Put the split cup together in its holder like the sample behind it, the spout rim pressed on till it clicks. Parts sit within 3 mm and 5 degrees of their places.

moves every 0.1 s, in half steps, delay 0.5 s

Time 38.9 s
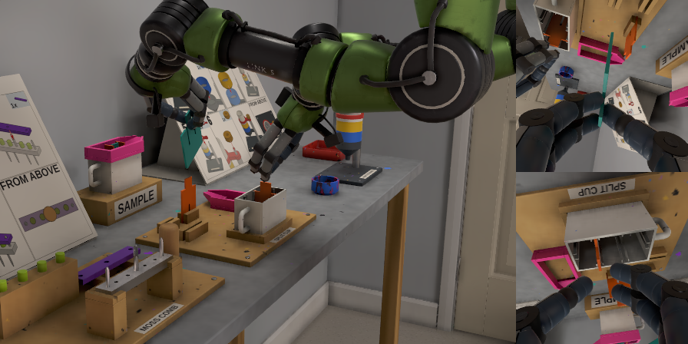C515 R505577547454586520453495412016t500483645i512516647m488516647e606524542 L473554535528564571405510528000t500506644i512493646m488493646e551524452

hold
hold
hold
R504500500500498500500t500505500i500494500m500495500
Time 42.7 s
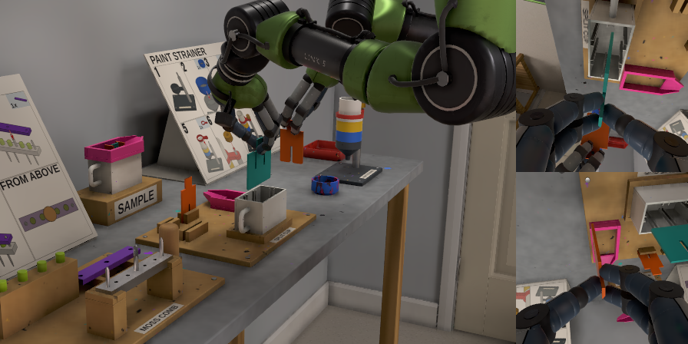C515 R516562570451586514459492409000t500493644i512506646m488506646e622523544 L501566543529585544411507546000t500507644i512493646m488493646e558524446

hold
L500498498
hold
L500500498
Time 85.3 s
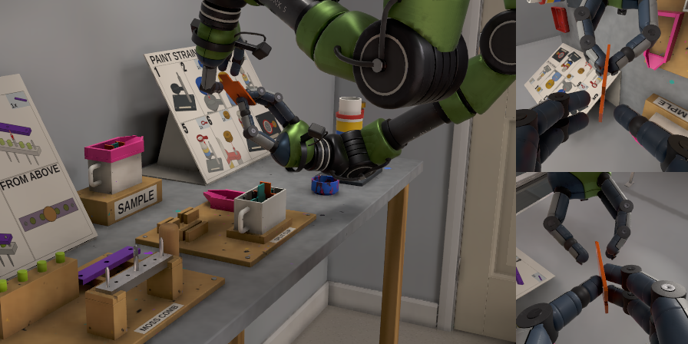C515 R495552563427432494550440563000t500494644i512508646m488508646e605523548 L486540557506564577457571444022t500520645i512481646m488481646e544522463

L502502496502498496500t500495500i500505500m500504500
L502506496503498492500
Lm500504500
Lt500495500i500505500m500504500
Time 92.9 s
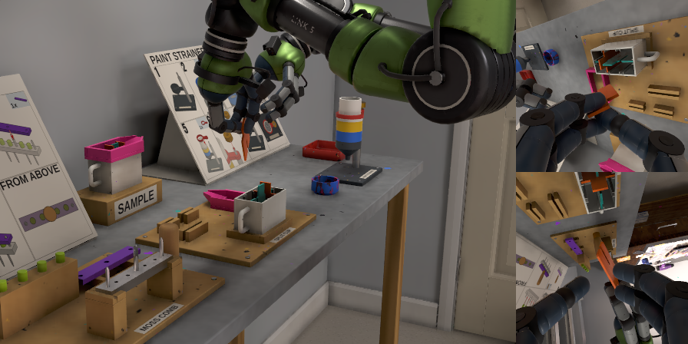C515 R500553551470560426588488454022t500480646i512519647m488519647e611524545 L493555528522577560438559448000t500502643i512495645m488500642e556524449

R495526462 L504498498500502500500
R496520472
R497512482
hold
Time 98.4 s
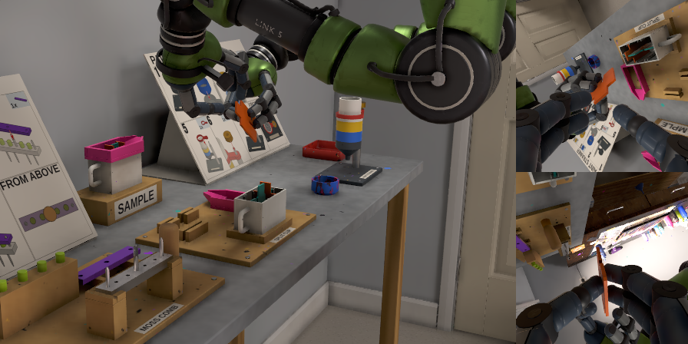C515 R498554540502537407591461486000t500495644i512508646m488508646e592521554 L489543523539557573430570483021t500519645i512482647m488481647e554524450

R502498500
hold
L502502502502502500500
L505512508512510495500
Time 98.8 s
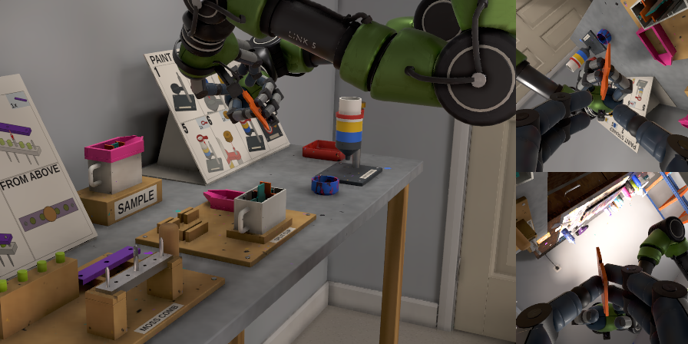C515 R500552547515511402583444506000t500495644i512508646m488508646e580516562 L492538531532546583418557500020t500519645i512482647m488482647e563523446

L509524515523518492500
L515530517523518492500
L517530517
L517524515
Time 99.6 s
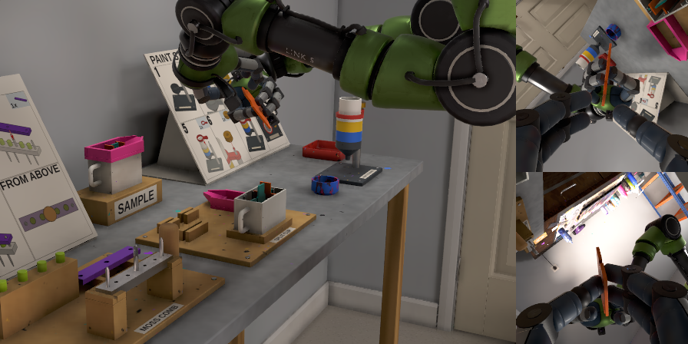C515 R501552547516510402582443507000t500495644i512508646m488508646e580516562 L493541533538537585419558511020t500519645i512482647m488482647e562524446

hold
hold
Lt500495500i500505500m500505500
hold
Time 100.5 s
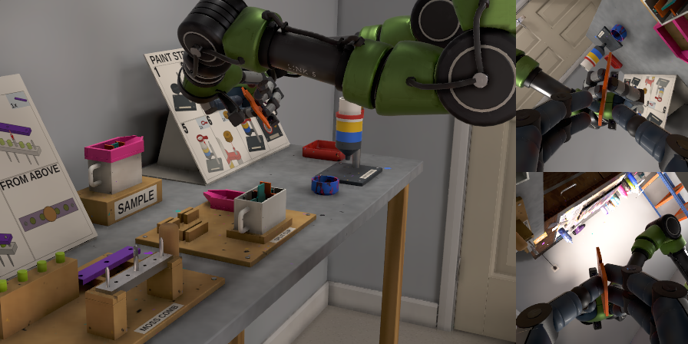C515 R500552547516510402582443507000t500495644i512508646m488508646e580516562 L495544536541534585420559515016t500517645i512484647m488484647e563523446

Lt500495500i500506500m500505500
Lt500495497i500505498m500505498
Lt500483490i500513493m500513493
R502498498 Lt500473482i500521487m500521487
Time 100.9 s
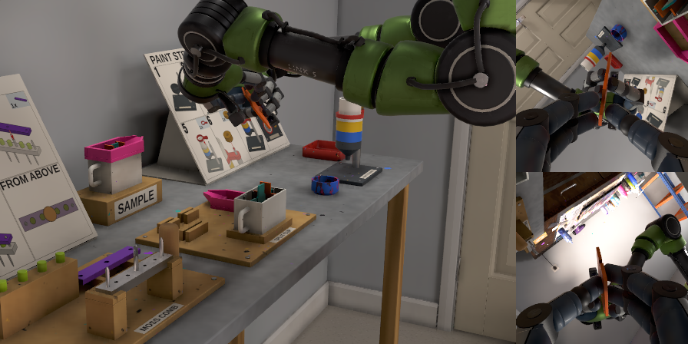C515 R501552547516510402582443507000t500495644i512508646m488508646e580516562 L495544536541534585420559515005t500511645i512489647m488489647e563523446

Lt500472481i500523487m500523487
Lt500472482i500523487
L502498498
Lt500473483
hold
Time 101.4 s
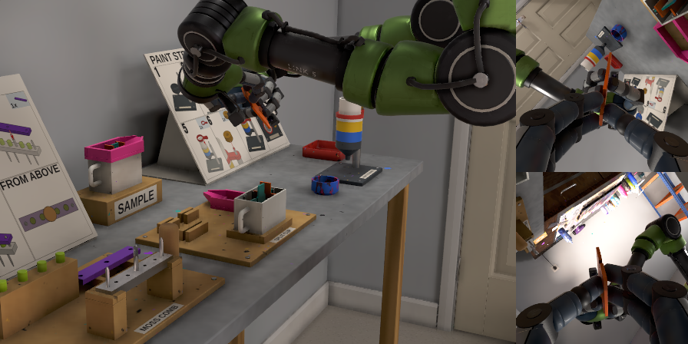C515 R501552547516510402582443507000t500494644i512508646m488508646e580516562 L495544536541534585420559515000t500508645i512493647m488493647e563523446

hold
Rt500514493i500487494m500486493
Rt500499500i500499500m500499500
Rt500499500i500501500m500501500
Rt500498500i500503500m500503500
Rt500497499i500504499m500504499
Rt500492500i500508500m500508500
Rt500488500i500509500m500509500
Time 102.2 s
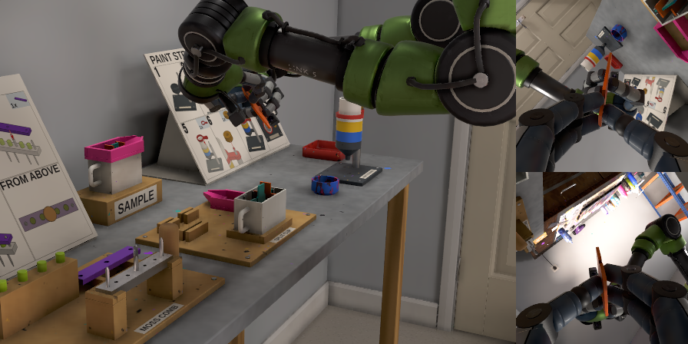C515 R501552547516510402582443507000t500494644i512508646m488508646e580516562 L495544536541534585420559515000t500507644i512493646m488493646e563523446

Rt500491501i500507501m500507500
hold
Rm500501500
hold
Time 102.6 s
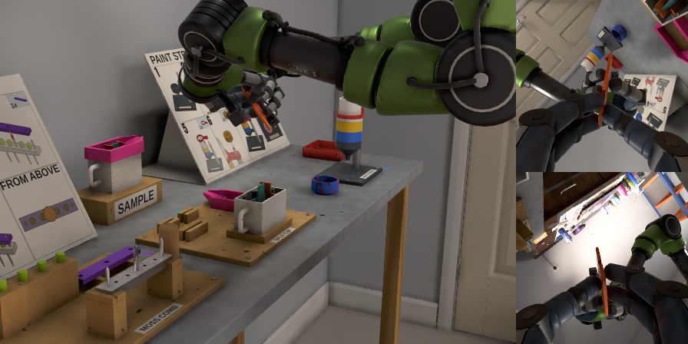C515 R501552547516510402582443507004t500490644i512511646m488511646e580516562 L495544536541534585420559515000t500507644i512493646m488493646e563523446

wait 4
R502498502
R501496512
R502492528
R501488546
R500486562
R502490562508506507500 L504504502488496495500
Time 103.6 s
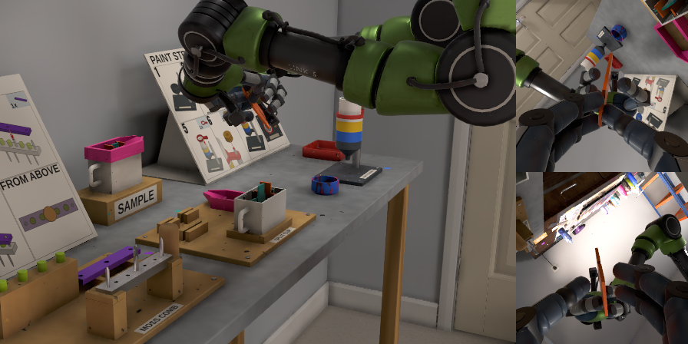C515 R501552547516510402582443507021t500480645i512519647m488519646e580516562 L495544536541534585420559515000t500507644i512493646m488493646e563523446

R507498551523520520500 L508512505471490490500
R516508535538532529500 L512520507453480487500
R522516526548544533500 L516524507441472486500t500474484i500524486m500524487
R526520524550550531500 L518526507439464490500
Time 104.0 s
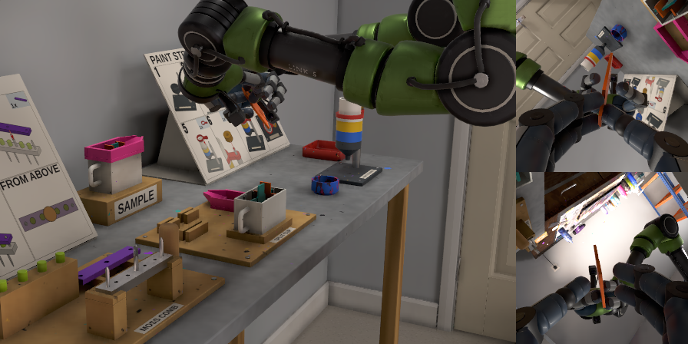C515 R500551551516510402582443507021t500480645i512519647m488519646e579515564 L495544536541534585420559515000t500507644i512493646m488493646e563523446

R526524526550556529500 L516526507438458496500
R526528528548558527500 L513526509442454502500
R526534530550558525500 L511526509445450508500
R528538534551558523500 L513526509449448517500
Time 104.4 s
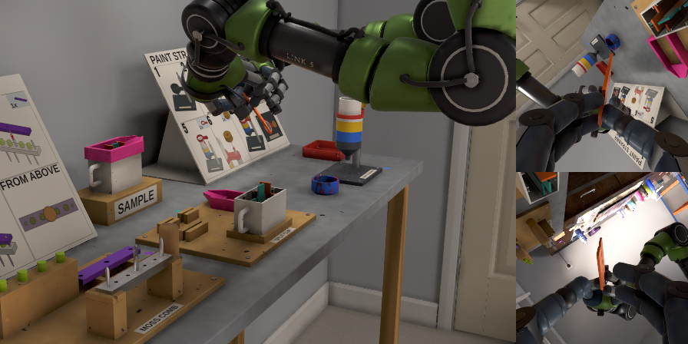C515 R501552560504523403587451492021t500480645i512519647m488519646e582516565 L496547537538544581423564501000t500507644i512493646m488493646e562524446

R530542534553556522500 L515526509452446523500
R528536530547546517500 L515526509456446531500
R521524519531530510500 L516526507460448535500
L516526507465452540500
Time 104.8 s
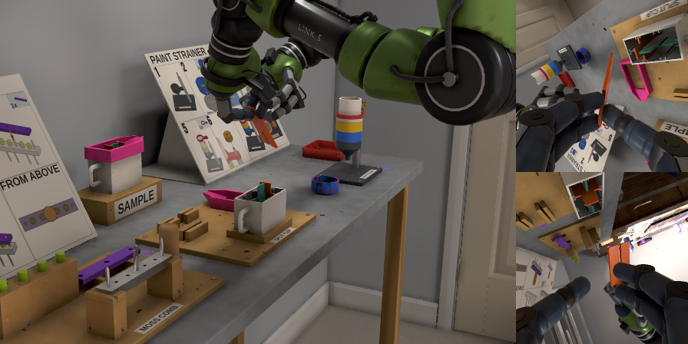C515 R504556564472546415586472457021t500480645i512519647m488519646e601523553 L498552538523568570429561464000t500507644i512493646m488493646e559524447

R504504502506506502500 L513526509471460540500
L512528507478468535500
L508528505484478527500
L506530500491486517500
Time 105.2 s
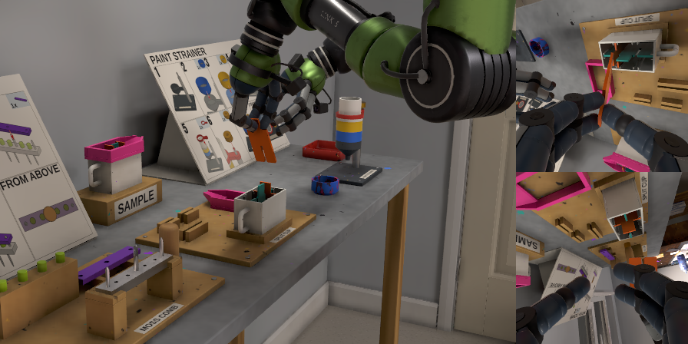C515 R507563570446560441571496430022t500480645i512519647m488519646e618524540 L500557539497585553438540432000t500507644i512493646m488493646e556524449

L504532498
L502528498
L502520498
hold
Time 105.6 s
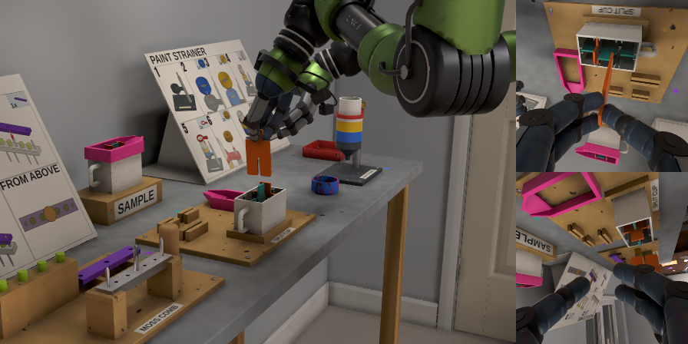C515 R508564571443562446568500427022t500480645i512519647m488519646e622523538 L501561540470588535449516415000t500507644i512493646m488493646e554524454

hold
hold
hold
L500504498502504498500
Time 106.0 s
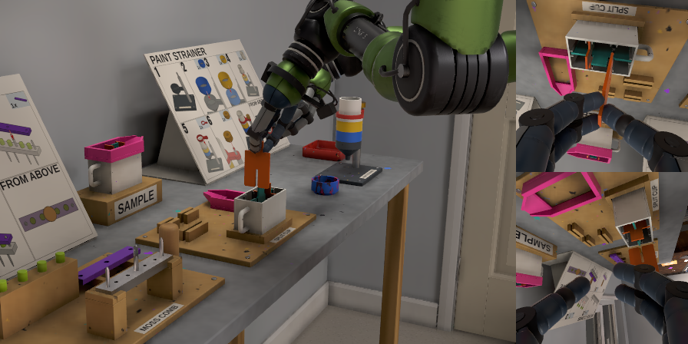C515 R508564571442562446568500427022t500480645i512519647m488519646e622523538 L501566540463588531452511413000t500507644i512493646m488493646e554524455

L498508496502506496500
L498512496502506496500
L498512496502504496500
L500510498
L500506498
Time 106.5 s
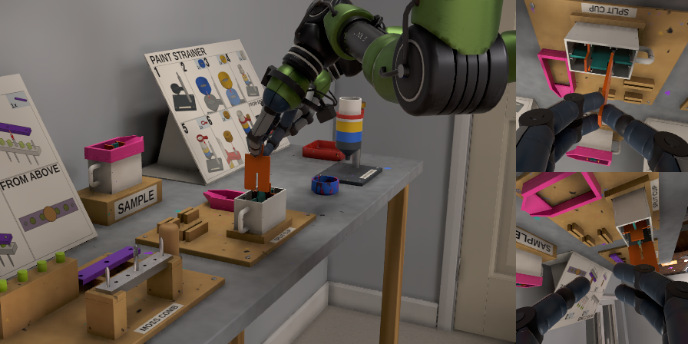C515 R508564571442562446568500427022t500480645i512519647m488519646e622523538 L501567540463588531452511413000t500507644i512493646m488493646e554524455

hold
hold
hold
L502500498
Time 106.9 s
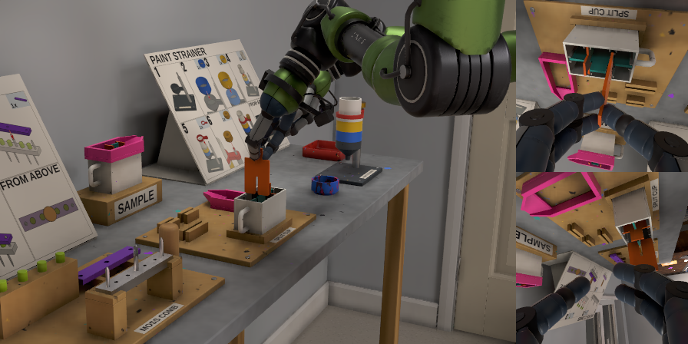C515 R508564571442562446568500427022t500480645i512519647m488519646e622523538 L501569540466588533450513414000t500507644i512493646m488493646e554524454

L500504498502500502500t500475485m500524486
L500510498
L500516498
L502522498
L502524498
L502520498
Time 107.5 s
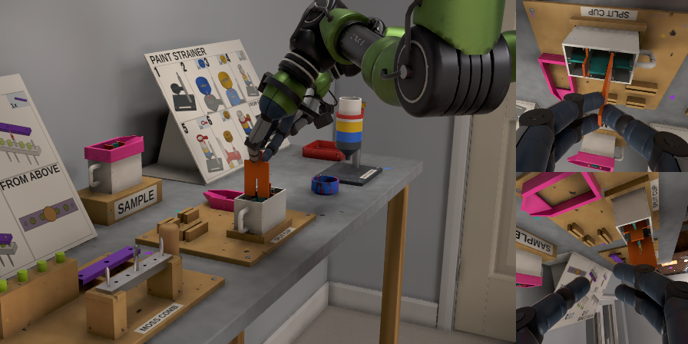C515 R508564571442562446568500427022t500480645i512519647m488519646e622523538 L501569540466588534450513415000t500507644i512493646m488493646e554524454

hold
hold
hold
hold
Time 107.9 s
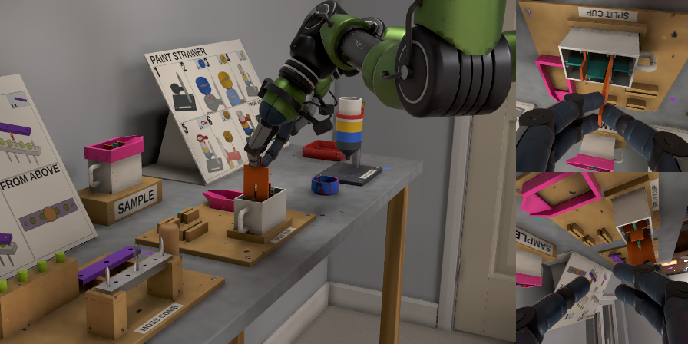C515 R508564571442562446568500427022t500480645i512519647m488519646e622523538 L501572540466587534450514415000t500507644i512493646m488493646e554524453

L502510498
L500522498500500498500
L500536500
L500542500
L502542498
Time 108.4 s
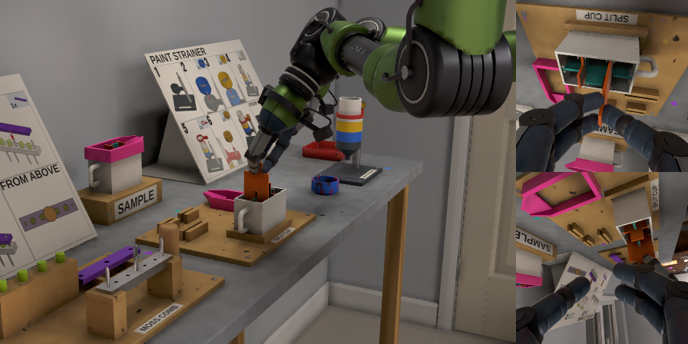C515 R508564571442562446568500427022t500480645i512519647m488519646e622523538 L501574540466587534450514415000t500507644i512493646m488493646e554524453

L502538498
L502528498
L502518498
L502510498
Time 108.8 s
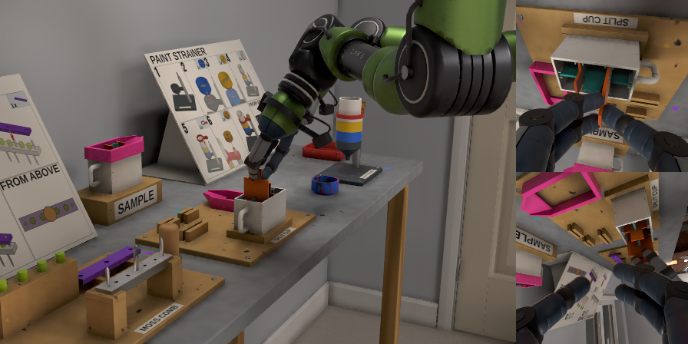C515 R508564571442562446568500427022t500480645i512519647m488519646e622523538 L501578540466588534450514415000t500507644i512493646m488493646e554524453

hold
hold
hold
R503484542500508500500 L500504498t500487494i500513494m500513494
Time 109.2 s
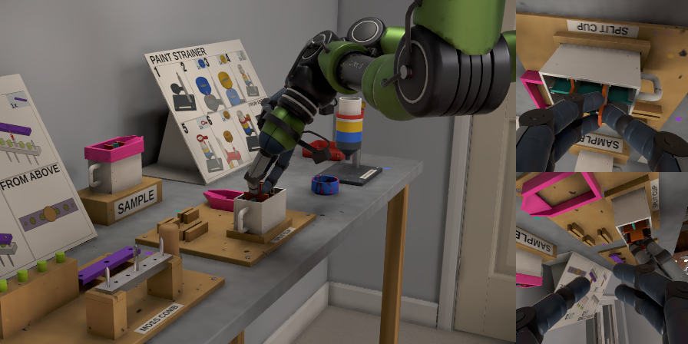C515 R508564571442562446568500427022t500480645i512519647m488519646e622523538 L501583540466588534450514415000t500507644i512493646m488493646e554524454

R506468587500514500500 Lt500501500i500501500m500501500
R508454625500520502500 L500502498t500502500i500499500m500499500
R509450639500522502500 L500496498t500503500i500497500m500498500
R508448643502522502500 L500482498t500504500i500496499m500497499
R508448643502522502500 L500464500502500500500t500504500m500496499
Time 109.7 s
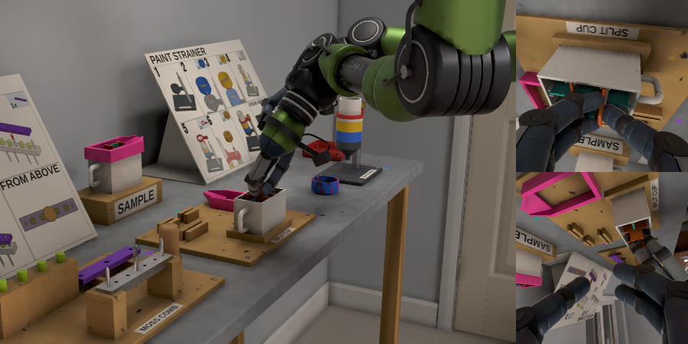C515 R508564571442562446568500427022t500480645i512519647m488519646e622523538 L501584540466588534450514415000t500507644i512493646m488493646e554524454

R510446643502520500500 L499442508506500504500t500503500i500497500
R510446643502518500500 L498432524512498507500t500501500m500498500
R510446645500516498500 L492436558515496509500
R509448639500514498500 L486452595515494511500t500501501i500498501m500499501
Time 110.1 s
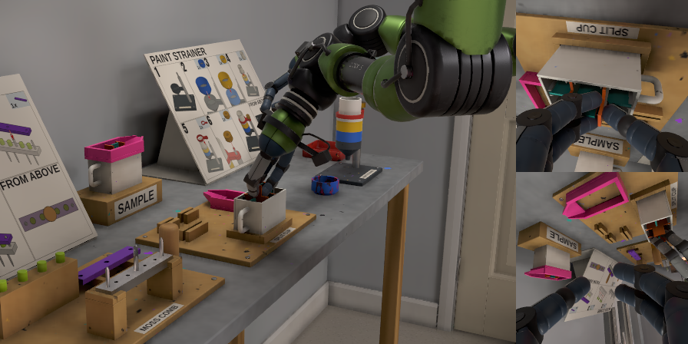C515 R508558589437561452561500421022t500480645i512519647m488519646e617524540 L501584540466588534450514415001t500509644i512491646m488491646e554524454

R507462603 L480486625507494511500t500502501
L476520641497494508500t500502501m500499500
R503490522500502498500 L479552631484494505500t500502501i500499500m500499500
L482572611472494500500
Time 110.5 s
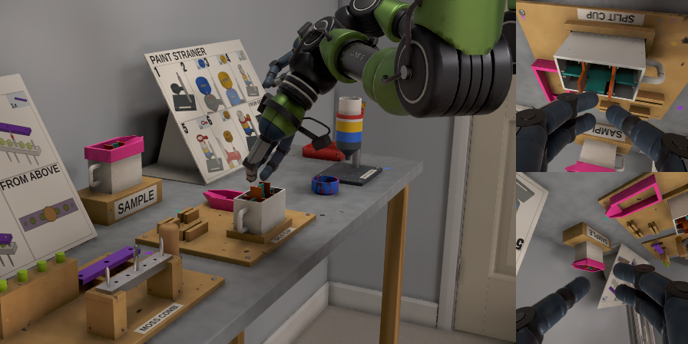C515 R509550611432561459552501415022t500480645i512519647m488519646e609524549 L500576542465586537450516415008t500512644i512488646m488488646e554524453

L489578577468496498500
L493576552472496498500
L496556526482498499500
hold
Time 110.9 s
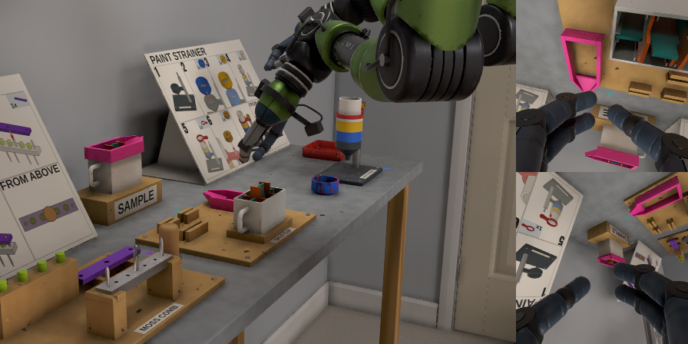C515 R510544627431561462548500412022t500480645i512519647m488519646e603522560 L497574561459583538452516414010t500514645i512486647m488487646e551522467

hold
hold
hold
hold
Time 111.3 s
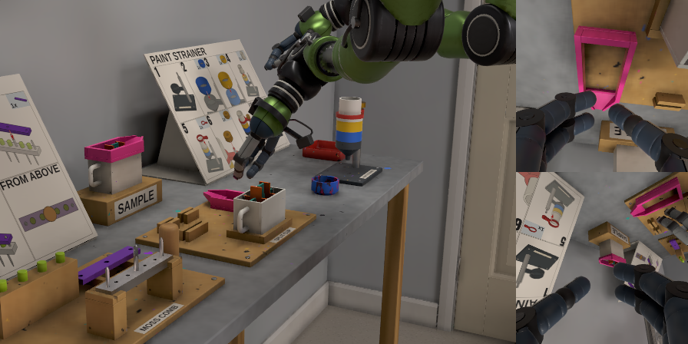C515 R510544627431562462548500412022t500480645i512519647m488519646e603522560 L495586573458588524454503411012t500515645i512486647m488486646e545513492

hold
hold
hold
R500498496 L498498496
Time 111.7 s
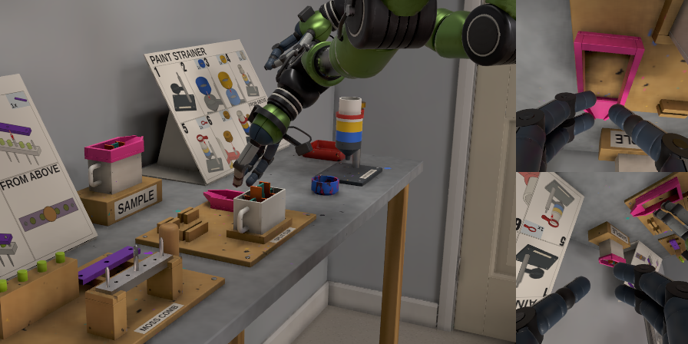C515 R510544627431562462548500412022t500480645i512519647m488519646e603522560 L494589574458588522454500411012t500515645i512486647m488486646e544510498

hold
hold
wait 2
L502506496498500500500t500507500i500493500m500493500
L502512496t500515500i500485500m500485500
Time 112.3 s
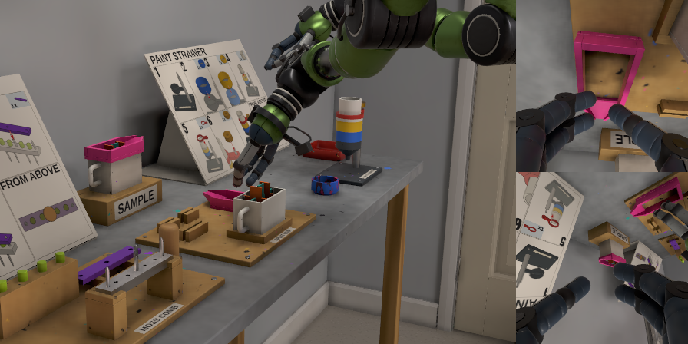C515 R510544627431562462548500412022t500480645i512519647m488519646e603522560 L494589574458588522454500411012t500515645i512486647m488486646e544510498

L502526496t500523500i500477500m500477500
L500538496t500525500i500474500m500474500
L500548496m500481500
L500548496
L500534498t500504500
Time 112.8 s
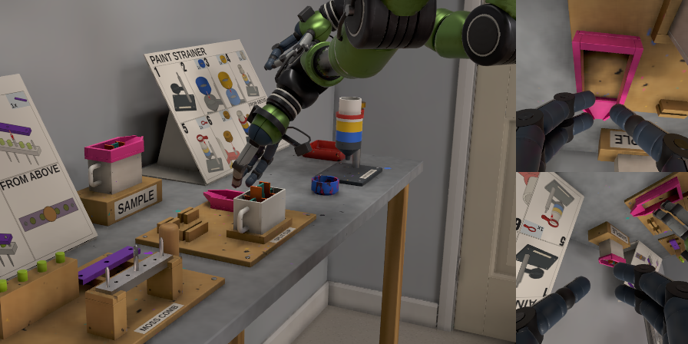C515 R510544627431562462548500412022t500480645i512519647m488519646e603522560 L494590574459588521454500411018t500518646i512483647m488483646e544510498

hold
hold
hold
hold
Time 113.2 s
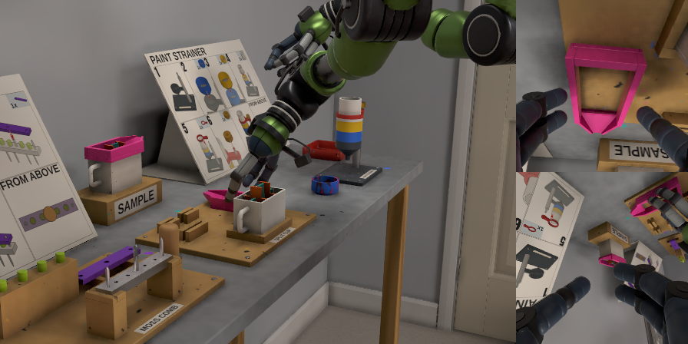C515 R510544627431562462548500412022t500480645i512519647m488519646e603522560 L494596574458589521454500411069t500543646i512458647m488458647e543507502

hold
Lt500496500i500505500m500505500
L502498498
L502498498500500502500t500496500i500505500m500505500
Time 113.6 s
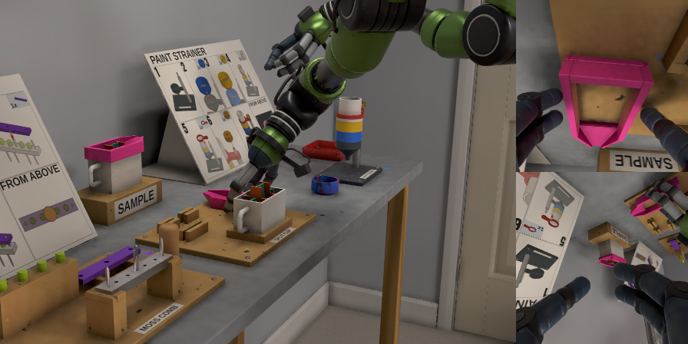C515 R510544627431562462548500412022t500480645i512519647m488519646e603522560 L494599574458589521454500411073t500546646i512455647m488455646e542505506

Lt500495500i500505500m500505500
Lt500495500i500505500m500505500
Lt500495500i500505500m500505500
Lt500495500i500505500m500505500
L500496496t500499500i500505500m500505500
L500490496t500493498i500505499
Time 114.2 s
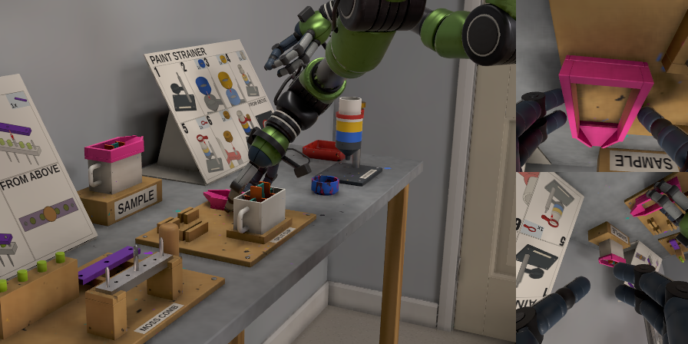C515 R510544627431562462548500412022t500480645i512519647m488519646e603522560 L494599574458589521454500411066t500542646i512459647m488459646e542504506

L500482496t500480495i500514497m500514497
L500460496t500468489i500523494m500523494
L500440496t500467489i500526493m500526493
L502422494502506500500t500467488i500528492m500528492
L503414492502516500500t500468489
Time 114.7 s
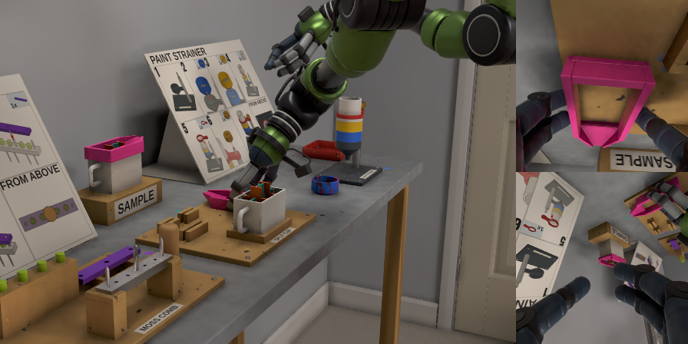C515 R510544627431562462548500412022t500480645i512519647m488519646e603522560 L494599574458588521454499411057t500538646i512464647m488464647e542504506

L503416484500538500500
L504422474500560500500
L507434454500582500500
L510444435500596502500
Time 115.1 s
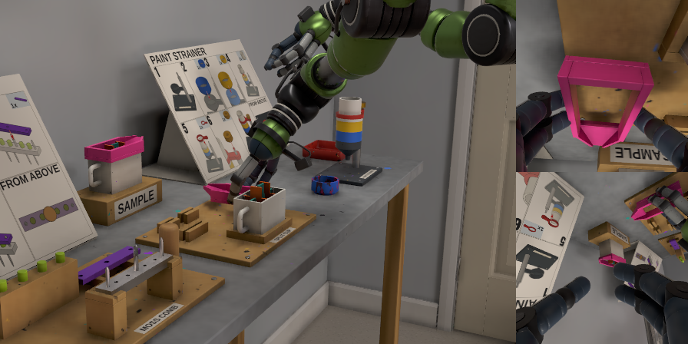C515 R510544627431562462548500412022t500480645i512519647m488519646e603522560 L494595574458588521454499411053t500535644i512465646m488465647e543507502

L514456417500604502500
L516466405502606502500
L519478399502606502500
L521488399502606502500
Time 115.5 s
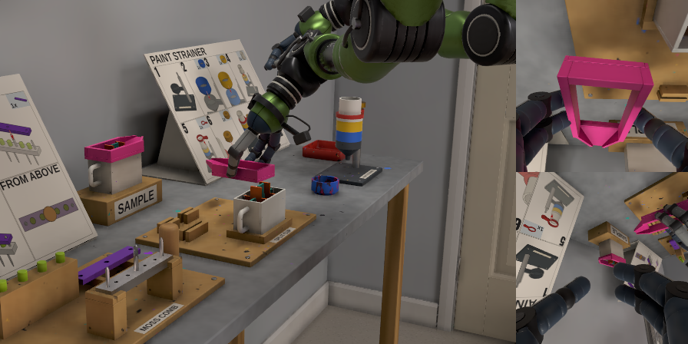C515 R510544627431562462548500412022t500480645i512519647m488519646e603522560 L495582573462589527442500419053t500535644i512465646m488465646e546515490

L518496409502604502500
L515502421504600502500
L508510438504586502500
L505516454504570502500
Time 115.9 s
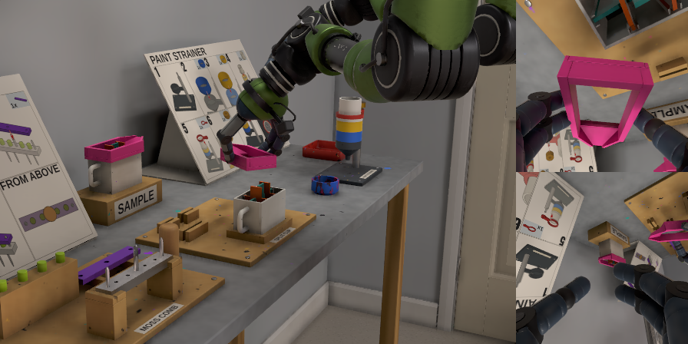C515 R510544627431562462548500412022t500480645i512519647m488519646e603522560 L497575563481589542409500458053t500535644i512465646m488465646e550523465

L502524472504548502500
L503528482502530502500
L503522490
L502514494
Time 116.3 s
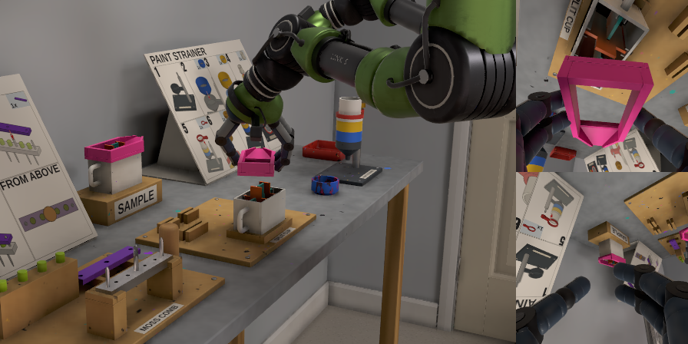C515 R510544627431562462548500412022t500480645i512519647m488519646e603522560 L501574549507589545401501513053t500535644i512465646m488465646e557524446

hold
hold
hold
hold
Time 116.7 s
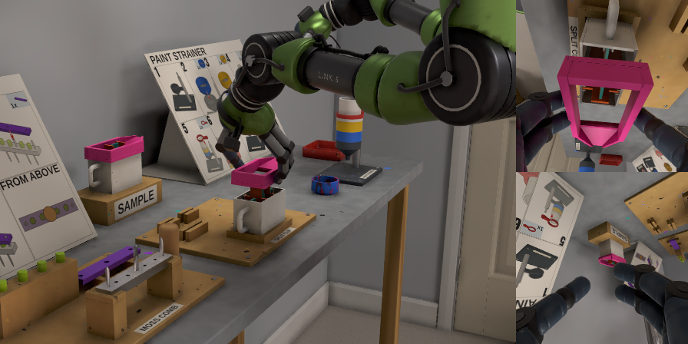C515 R510544627431562462548500412022t500480645i512519647m488519646e603522560 L502577543520588543410500543053t500535644i512465646m488465646e560524444

R500498498
L500502498500500498500
L500510502500502496500
L500516502500504494500
L500516502
